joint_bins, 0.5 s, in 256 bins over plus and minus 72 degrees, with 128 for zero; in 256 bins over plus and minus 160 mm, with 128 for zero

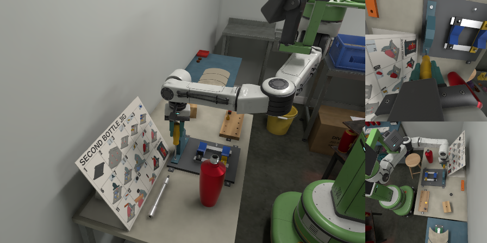R joints -78 79 93 81 -80 -85 68, 770 295 168, 1 1 -100, -95 -30 -1, 27. Torso joints 496. Base. Camera 530 1092 797, 22 -79 -57, -96 -29 4

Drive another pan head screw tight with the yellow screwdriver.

128 130 131 127 124 131 229 0 128 128 128 128
